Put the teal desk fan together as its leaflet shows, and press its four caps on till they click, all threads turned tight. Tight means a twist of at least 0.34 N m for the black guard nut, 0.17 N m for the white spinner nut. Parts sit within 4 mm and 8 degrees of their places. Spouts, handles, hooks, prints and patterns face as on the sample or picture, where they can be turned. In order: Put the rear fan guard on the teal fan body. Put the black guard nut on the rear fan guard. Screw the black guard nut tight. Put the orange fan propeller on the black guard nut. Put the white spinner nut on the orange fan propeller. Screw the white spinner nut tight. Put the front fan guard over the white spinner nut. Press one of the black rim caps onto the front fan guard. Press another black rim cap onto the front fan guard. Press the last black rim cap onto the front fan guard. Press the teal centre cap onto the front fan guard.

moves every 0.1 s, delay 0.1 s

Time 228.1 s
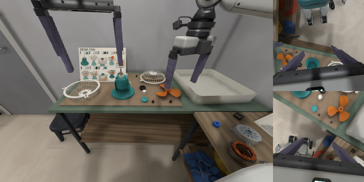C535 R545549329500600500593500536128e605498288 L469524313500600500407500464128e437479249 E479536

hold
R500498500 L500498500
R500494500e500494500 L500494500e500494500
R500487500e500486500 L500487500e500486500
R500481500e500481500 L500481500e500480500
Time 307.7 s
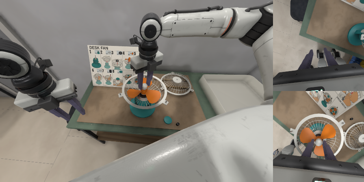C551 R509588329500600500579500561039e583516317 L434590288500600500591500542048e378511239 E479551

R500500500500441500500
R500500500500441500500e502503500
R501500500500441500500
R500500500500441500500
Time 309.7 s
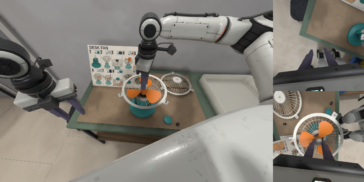C551 R509588329500600500469500405029e583522318 L434590288500600500591500542048e378511239 E479551

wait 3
R500500500500512500500
R500500500500525500500
R500500500500539500500
R500500500500551500500e502495499
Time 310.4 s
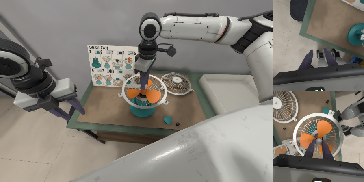C551 R509588329500600500452500412029e583522318 L434590288500600500591500542048e378511239 E479551

R500500500500556500500
R500500499500556500500
R500500499500556500500
R499500499500557500500e501494499
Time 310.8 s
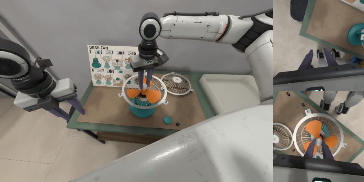C551 R509588329501600500407500463029e583521318 L434590288500600500591500542048e378511239 E479551

R499500499501557500500
R499500499501556500500
R499500499500556500500
R499500499500557500500e501495499
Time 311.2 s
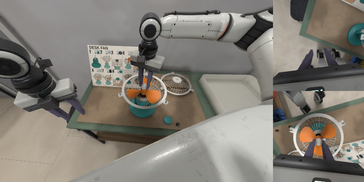C551 R509588329500600500411500546029e583520318 L434590288500600500591500542048e378511239 E479551

R498500500501557500500
R498500500500556500500
R498500500501556501500e500495499
R498500500501557500500
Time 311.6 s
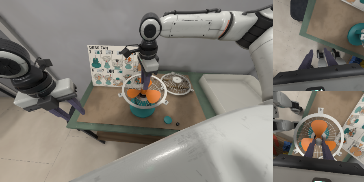C551 R509588329501600500486500599029e583518318 L434590288500600500591500542048e378511239 E479551

R498500501501557500500
R498500501501555500500e500495499
R498500501501547500500
R498500501501538500500
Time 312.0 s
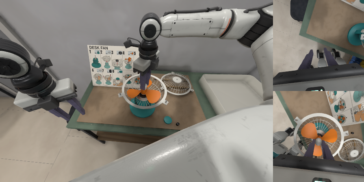C551 R509588329500600499565500576029e583516317 L434590288500600500591500542048e378511239 E479551

R499501501501534500500
R499502501501533500500
R499502502501533500500e499494499
R499502502501533500500
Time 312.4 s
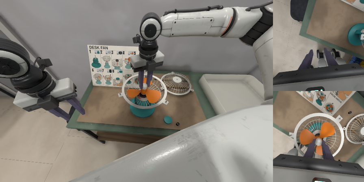C550 R509588329500600499595500531029e583516317 L434589288500600500591500542048e378511239 E479551

R499502502501534499500
R499502502501534499500
R499502502501533499500
R500502502501533499500
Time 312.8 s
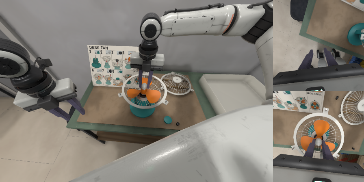C550 R509588329499600499599500488029e583514317 L434590289500600500591500542048e378511239 E479551

R500502501501533499500
R500502501501533499500e497495500
R500502501500533499500
R500502501500533499500
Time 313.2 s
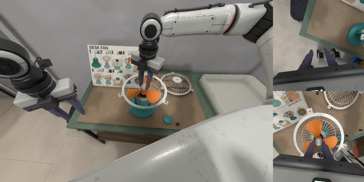C551 R509588329499600500577500437029e583513317 L434590288500600500591500542048e378511239 E479551

R500502501500533499500
R500502501500532499500e497496500
R500501501500527499500
R500500501500519499510
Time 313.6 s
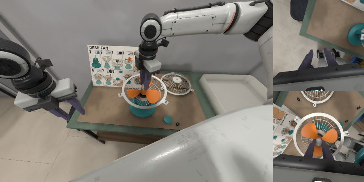C550 R509588329499600500538500407029e582512316 L434590288500600500591500542048e378511239 E479551

R500500501500510499500
hold
hold
hold
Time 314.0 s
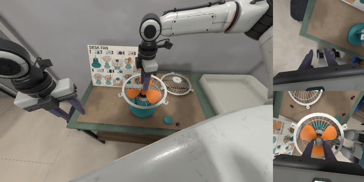C551 R509588329500600500520500402039e582511316 L434590288500600500591500542048e378511239 E479551

hold
R501500500500488500500
R501500500500474500500e500501500
R500500500500459500500
